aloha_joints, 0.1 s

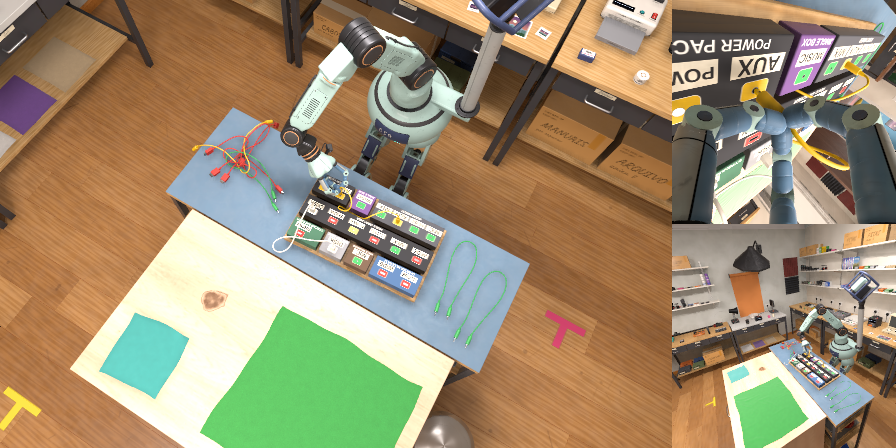R joints 24 27 110 55 67 -141, 427 -4 91, 9 74 -67, 15 65 74, 0, tips 0 -7 131, 9 2 135, -8 3 134. Torso joints 255. Base. Camera 1095 351 1626, -34 -18 -92, -52 85 2
[0.416, 0.475, 1.921, 0.955, 1.170, -2.453, 0.00, 0.000, -0.007, 0.131, 0.009, 0.002, 0.135, -0.008, 0.003, 0.134, 0.255, 0.000, 0.000, 0.000]

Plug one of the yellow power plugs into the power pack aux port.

[0.411, 0.482, 1.920, 0.960, 1.164, -2.456, 0.18, 0.000, 0.012, 0.114, -0.022, -0.013, 0.099, 0.022, -0.012, 0.098, 0.255, 0.000, 0.000, 0.000]
